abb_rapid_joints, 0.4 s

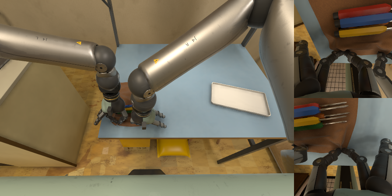R joints 111 2 -119 122 -57 -3 -68, 377 15 19, 12 3 -99, 6 -100 -2, 0, tips 0 -13 145, 23 95 136, 0 3 146, -23 94 136. L joints 103 29 -116 118 -70 13 -99, 387 133 20, -21 3 -98, -9 -100 -1, 0, tips 0 12 146, 23 -91 138, 0 -3 147, -23 -89 140. Torso joints 678. Base. Camera 126 -1 574, 57 -1 -82, -1 -100 0
T_ROB_R: MoveAbsJ [111.3,1.9,-119.3,121.6,-56.6,-2.7,-68.1], vmax, fine, tool0;
T_ROB_R: g_MoveTo 0.0;
T_ROB_R: Set_thumb [0.0,-12.9,145.1];
T_ROB_R: Set_index [23.0,94.8,135.7];
T_ROB_R: Set_middle [0.0,3.3,146.2];
T_ROB_R: Set_ring [-23.0,94.4,135.9];
T_ROB_L: MoveAbsJ [103.0,29.1,-115.5,118.1,-70.3,12.9,-98.8], vmax, fine, tool0;
T_ROB_L: g_MoveTo 0.0;
T_ROB_L: Set_thumb [0.0,12.3,146.3];
T_ROB_L: Set_index [23.0,-90.9,138.4];
T_ROB_L: Set_middle [0.0,-3.1,147.0];
T_ROB_L: Set_ring [-23.0,-89.2,139.7];
Set_torso [678.4];
Set_base [0.0,0.0,0.0];

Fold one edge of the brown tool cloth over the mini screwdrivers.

T_ROB_R: MoveAbsJ [111.0,1.4,-119.4,121.1,-56.7,-2.6,-68.1], vmax, fine, tool0;
T_ROB_R: g_MoveTo 0.3;
T_ROB_R: Set_thumb [0.0,15.4,129.4];
T_ROB_R: Set_index [23.0,82.5,143.1];
T_ROB_R: Set_middle [0.0,-33.3,118.8];
T_ROB_R: Set_ring [-23.0,82.8,143.0];
T_ROB_L: MoveAbsJ [102.7,28.7,-115.7,117.9,-70.4,12.6,-98.6], vmax, fine, tool0;
T_ROB_L: Set_thumb [0.0,-18.5,128.5];
T_ROB_L: Set_index [23.0,-83.9,142.4];
T_ROB_L: Set_middle [0.0,35.8,116.6];
T_ROB_L: Set_ring [-23.0,-79.7,144.3];
Set_base [-0.1,-0.1,0.0];
